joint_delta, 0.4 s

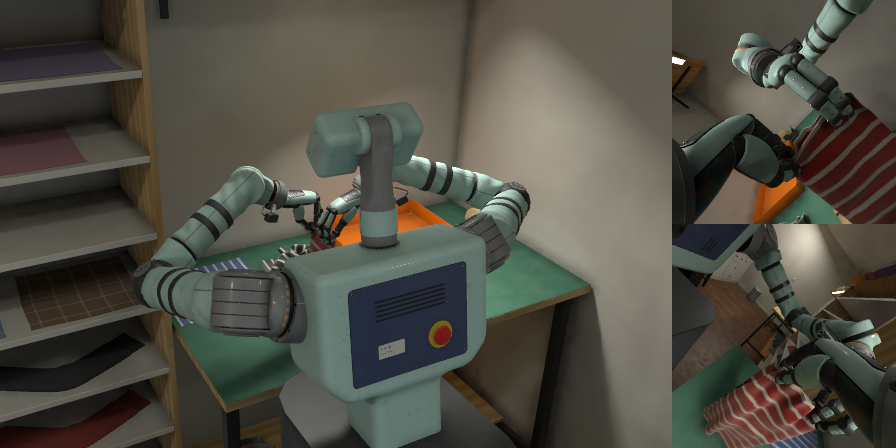R joints 62 70 -33 127 133 -69 -5, 388 -105 258, -1 27 -96, 0 96 27, 0, tips 13 46 103, 18 56 105, 4 57 105. L joints 74 30 -40 99 110 -69 -1, 468 -104 257, -1 -41 -91, 0 91 -41, 0, tips 13 -24 104, 18 -35 103, 4 -35 104. Torso joints 196. Base. Camera -883 616 1013, 78 -44 -44, -48 -87 2

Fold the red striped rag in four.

R496502503502498503497500t502511494i499490497m500497499 L501499499498499500500500t502485495i498507497m500502499 B503492500
